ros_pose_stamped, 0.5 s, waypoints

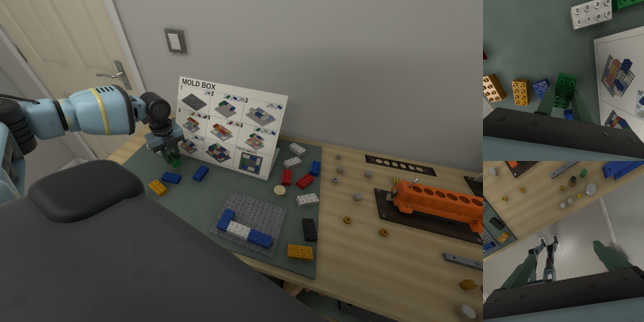R 368 -330 332, 0 0 -100, 0 -100 0, 110. L 415 534 72, 0 0 -100, 96 -27 0, 30. Base. Head 33 45. Camera 128 44 565, 59 38 -71, 54 -84 0
right_pose: {position: {x: 0.3677, y: -0.3302, z: 0.3319}, orientation: {x: -1.000, y: 0.000, z: -0.002, w: 0.001}}
right_gripper: {position: 0.1100}
left_pose: {position: {x: 0.4152, y: 0.5345, z: 0.0715}, orientation: {x: -0.797, y: -0.604, z: 0.000, w: 0.002}}
left_gripper: {position: 0.0303}
base: {forward: 0.0000, left: 0.0000, turn_left: 0.000}
head: {pan: 0.576, tilt: 0.787}

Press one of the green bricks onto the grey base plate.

right_pose: {position: {x: 0.3680, y: -0.3303, z: 0.3318}, orientation: {x: -1.000, y: 0.000, z: -0.002, w: 0.001}}
left_pose: {position: {x: 0.4062, y: 0.3389, z: 0.0784}, orientation: {x: -0.926, y: -0.378, z: -0.002, w: 0.003}}
left_gripper: {position: 0.0002}
base: {forward: 0.0002, left: -0.0001, turn_left: 0.000}
